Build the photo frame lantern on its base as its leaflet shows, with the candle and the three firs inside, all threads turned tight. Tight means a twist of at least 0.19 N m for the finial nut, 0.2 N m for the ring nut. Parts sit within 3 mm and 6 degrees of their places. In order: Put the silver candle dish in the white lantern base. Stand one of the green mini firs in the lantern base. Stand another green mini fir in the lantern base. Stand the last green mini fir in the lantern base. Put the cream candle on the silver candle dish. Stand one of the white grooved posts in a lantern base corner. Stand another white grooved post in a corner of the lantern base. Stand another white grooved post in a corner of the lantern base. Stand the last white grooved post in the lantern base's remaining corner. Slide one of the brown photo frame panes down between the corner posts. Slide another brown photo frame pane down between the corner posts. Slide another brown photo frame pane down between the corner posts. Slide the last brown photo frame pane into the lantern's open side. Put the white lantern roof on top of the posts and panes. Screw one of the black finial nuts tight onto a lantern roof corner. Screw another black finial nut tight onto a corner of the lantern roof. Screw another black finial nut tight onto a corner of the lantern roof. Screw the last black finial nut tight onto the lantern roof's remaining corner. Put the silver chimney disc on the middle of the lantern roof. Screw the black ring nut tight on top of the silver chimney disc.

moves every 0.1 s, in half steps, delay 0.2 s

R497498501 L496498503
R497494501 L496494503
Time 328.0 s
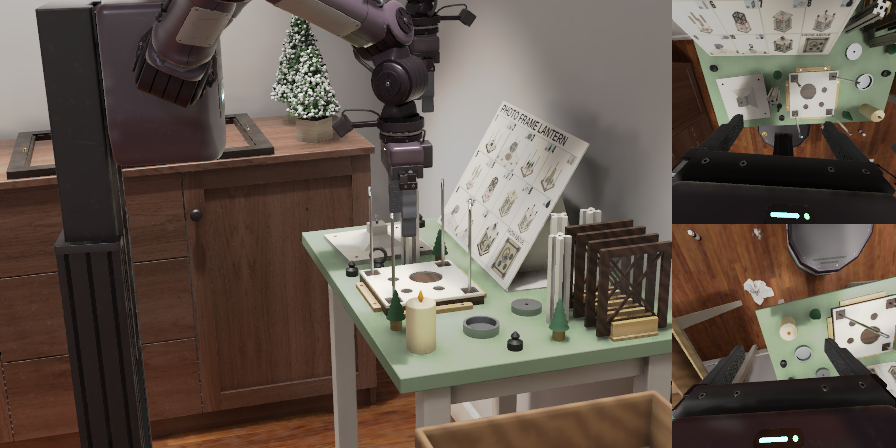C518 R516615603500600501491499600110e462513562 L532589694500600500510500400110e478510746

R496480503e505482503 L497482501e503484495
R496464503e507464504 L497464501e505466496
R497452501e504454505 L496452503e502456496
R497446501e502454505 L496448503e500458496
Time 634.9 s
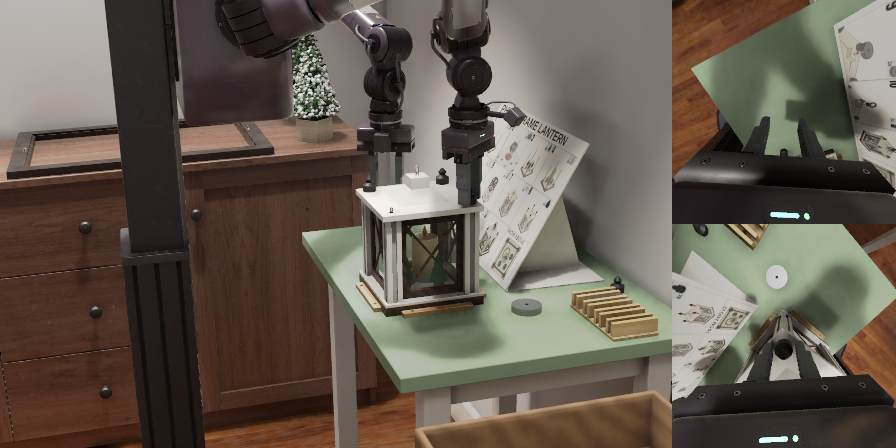C518 R548623652500600500465500407031e537511591 L516639732500600500597500474038e478532782

R499500497500396500500e502506501
R498500499500396500500
R498500499500396500500e501500503
R498498499500394500500e502506496
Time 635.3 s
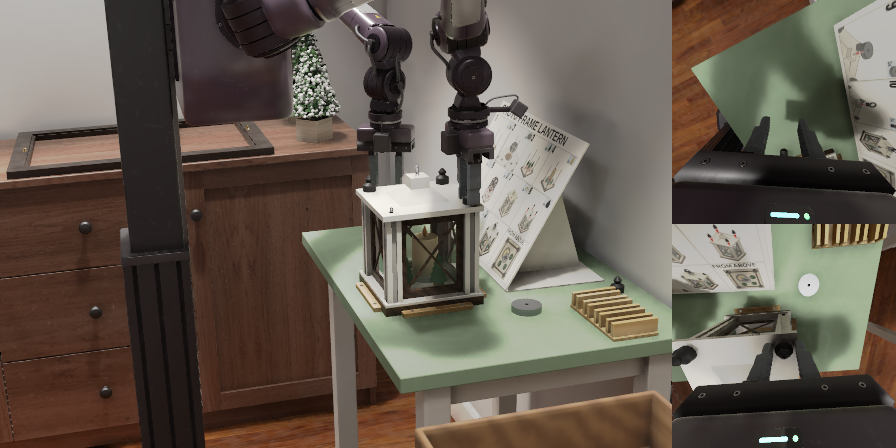C518 R548623652500600500542500409031e537511591 L516639732500600500597500474038e478532782

R498498499500394500500
R499498497500396500500e502504501
R498498499500396500500
R498500499500396500500e502506501
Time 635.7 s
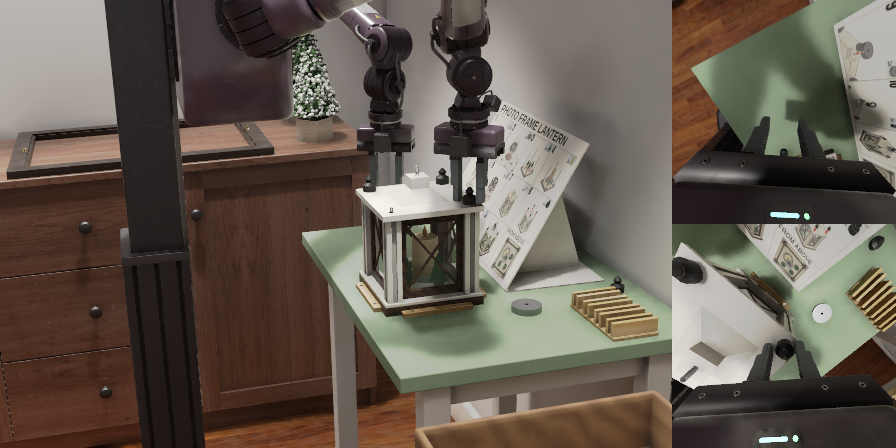C518 R548623652500600500595500468031e537511591 L516639732500600500597500474038e478531782

R496500498500394500500
R497500496500394500500e501502503
R499498497500396500500e502502501
R498498499500396500500
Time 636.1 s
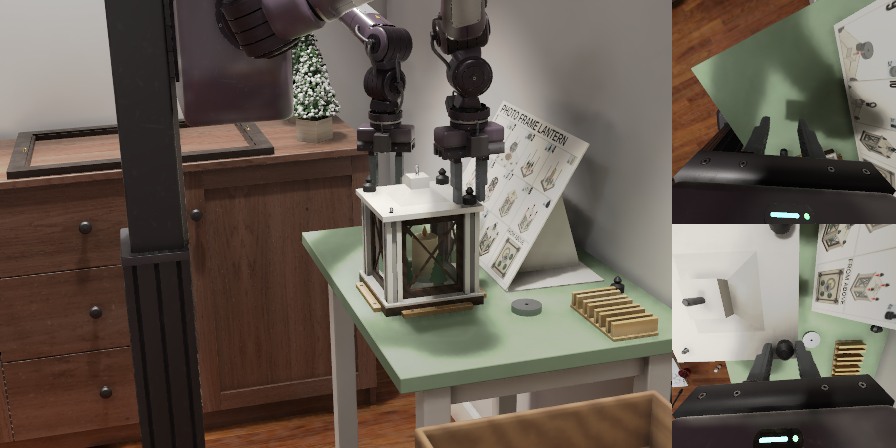C518 R548623652500600500588500547031e537511591 L516639732500600500597500474038e478532782

R498498499500394500500
R498498499500402500500
R498500499500440500500
hold
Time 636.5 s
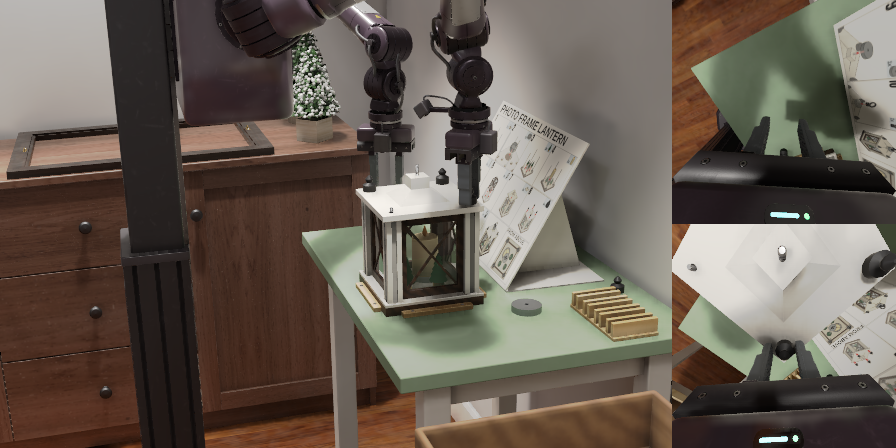C518 R548623652499600500529500596031e536507593 L516639732500600500597500474038e478532782

hold
R497498496500500500482
hold
hold
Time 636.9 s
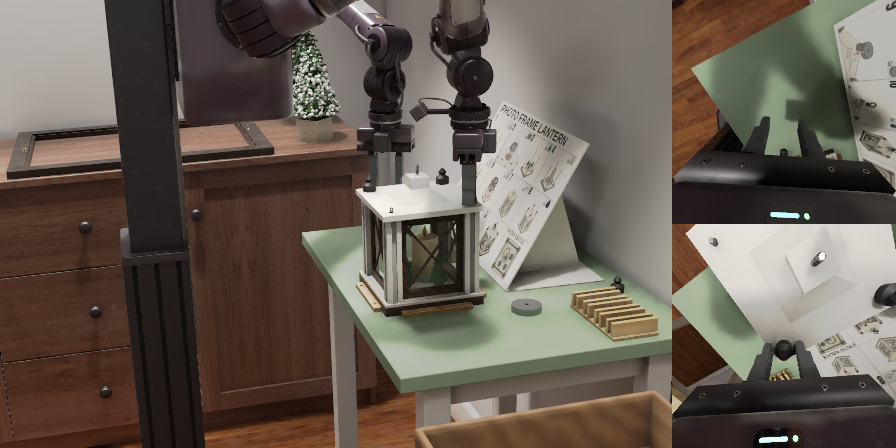C518 R548623652500600500520500598031e536507594 L516639732500600500597500474038e478532782

hold
hold
hold
hold
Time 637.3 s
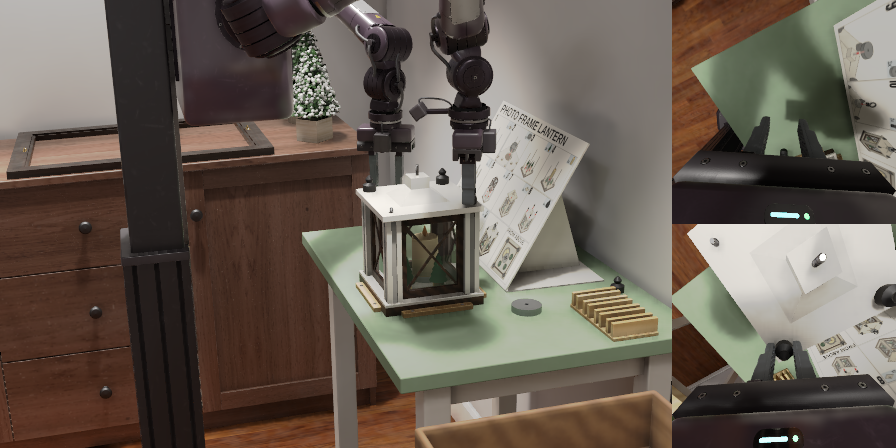C518 R548623652500600500520500598023e536507594 L516639732500600500597500474038e478532782

hold
R499500497500516500500
R499500497500538500500
R499500497500568500500
R499500497500592500500
R499500497500602500500
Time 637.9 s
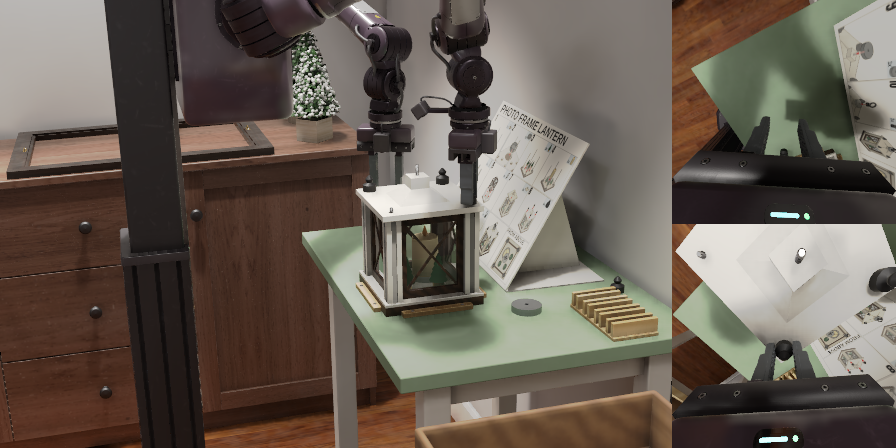C518 R548623652500600500548500588023e536509592 L516639732500600500597500474038e478532782

R499500497500604500500e506522489
R497498496500604500500
R497498496500604500500
R497498496500604500500
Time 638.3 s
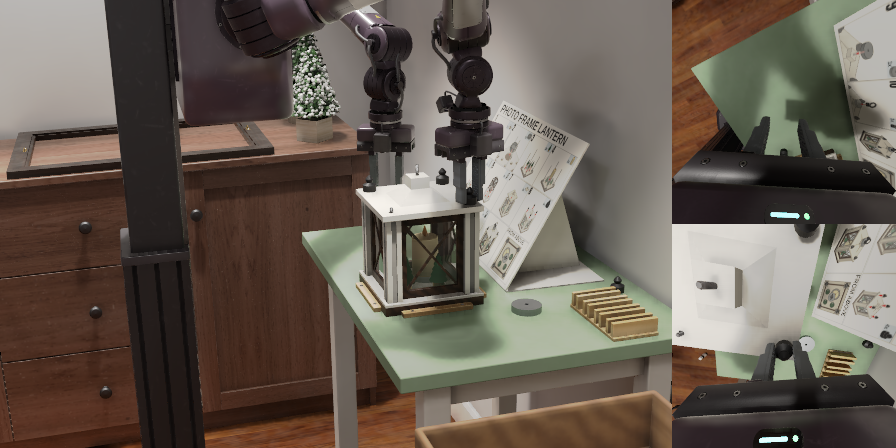C518 R548623652500600500596500527023e537514589 L516639732500600500597500474038e478532782

R497498496501604498500e504520493
R497498496501604498500
R497498496500604500500
R495498497500604500500
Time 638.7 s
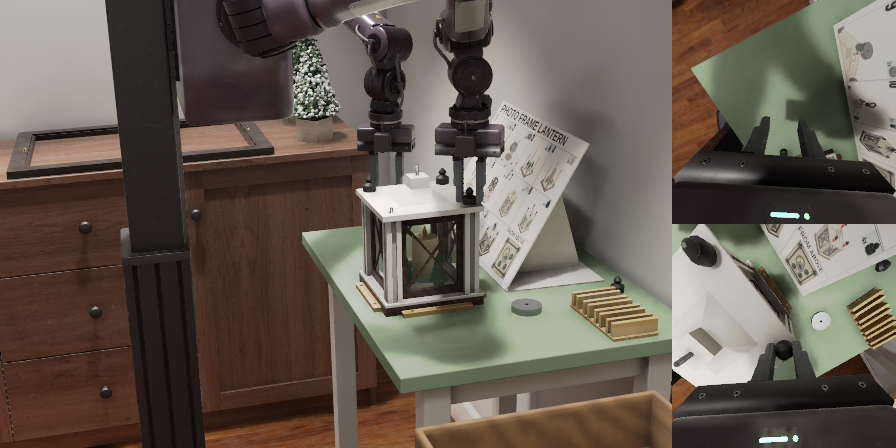C518 R548623652500600500586500450023e538519586 L516639732500600500597500474038e478531782

R495498497500604500500e503520495
R495498497500604500500
R495498497500606500500
R495498497500604500500e502516496
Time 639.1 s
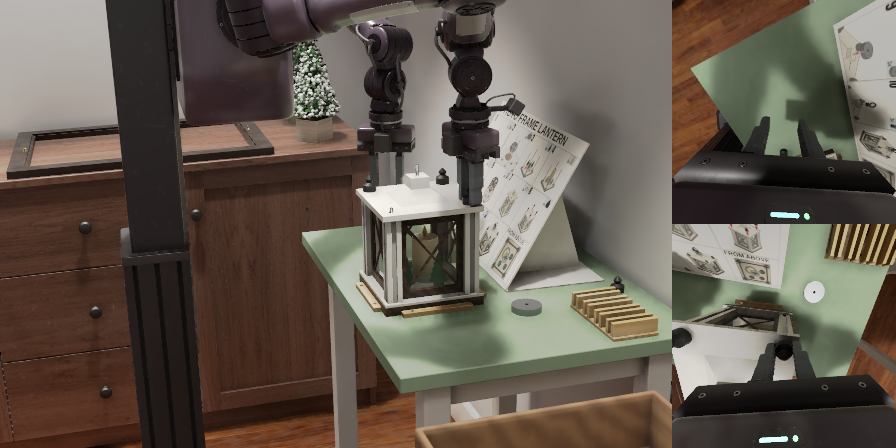C518 R548623652500600500524500403023e539524585 L516639732500600500597500474038e478532782

R494498499503604499500e500496504
R496498500501604498500
R496498500502604501500e502506505
R496498500502604501500e501492507
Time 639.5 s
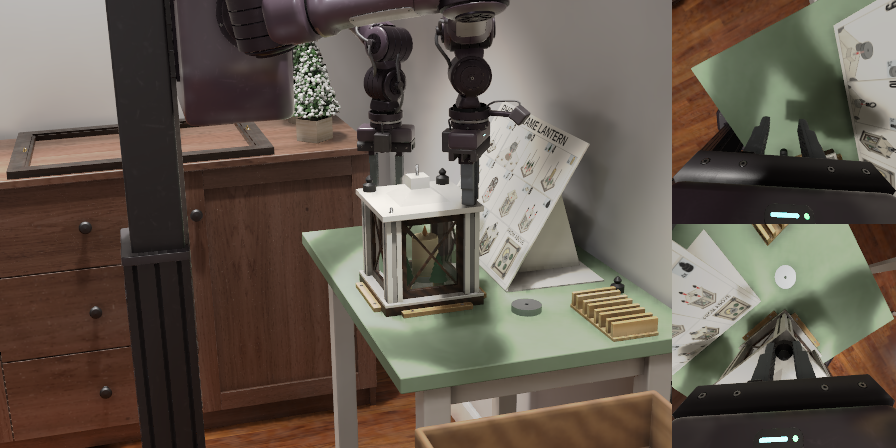C518 R548623652501600499447500415023e539526584 L516639732500600500597500474038e478532782

R496498500502604501500
R496498500501604498500e502510501
R496498500501604498500e501496503
R497498501503604499500
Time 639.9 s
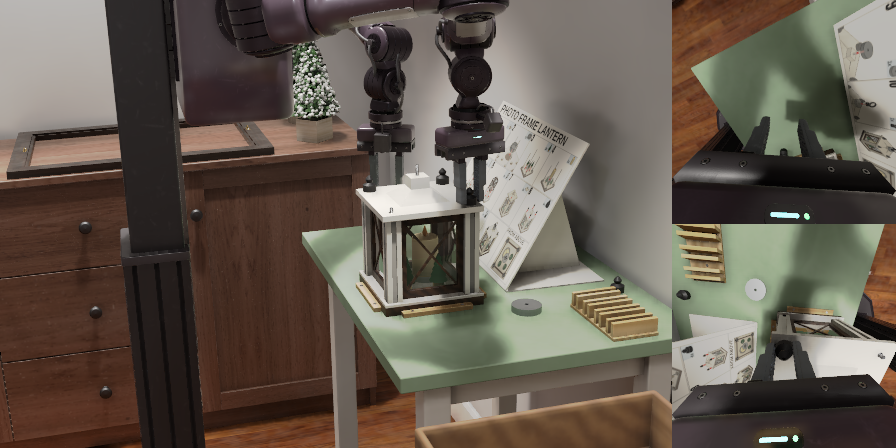C518 R548623652500600499402500480023e539526584 L516639732500600500597500474038e478531782

R497498501503604499500e500498504
R497498501500606500500e502492510
R497498501500606500500
R497498501501604498500e501514494
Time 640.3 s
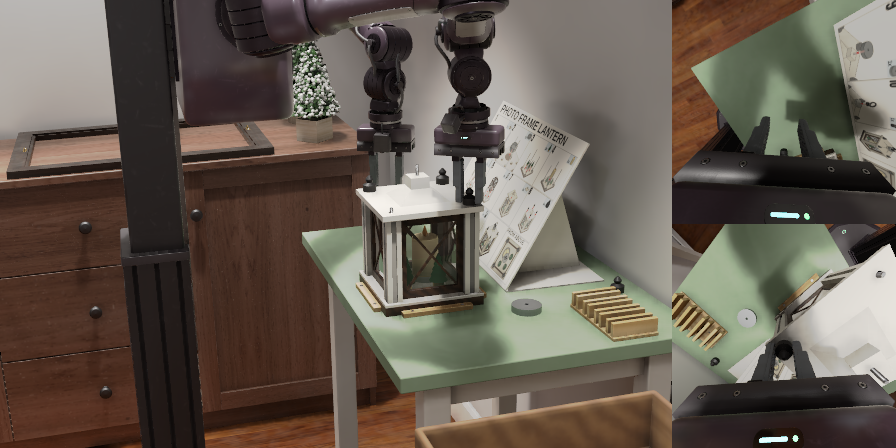C518 R548623652500600499418500557023e539525585 L516639732500600500597500474038e478532782

R498498499501596498500
R498498499501560498500
hold
hold
